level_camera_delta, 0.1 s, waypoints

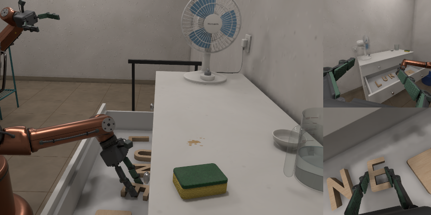R -77 649 893, 49 86 -12, -24 0 -97, 53. L -554 124 1474, 91 7 -41, -41 34 -85, 138. Camera 678, 1 35 94, 100 -3 0

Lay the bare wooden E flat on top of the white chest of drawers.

R477412506500498500487 L500500500
